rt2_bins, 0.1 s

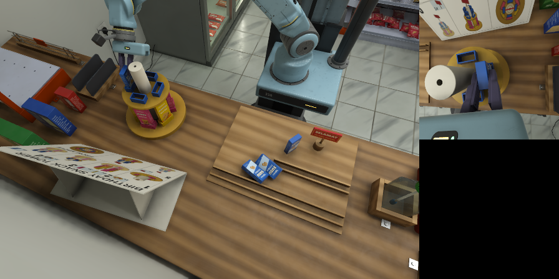R 500 -465 1063, 65 10 -75, 15 -99 0, 14. Base. Camera 887 39 1604, -42 -25 -87, -40 92 -7

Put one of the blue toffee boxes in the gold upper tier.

0 128 128 128 128 128 128 168 128 128 128
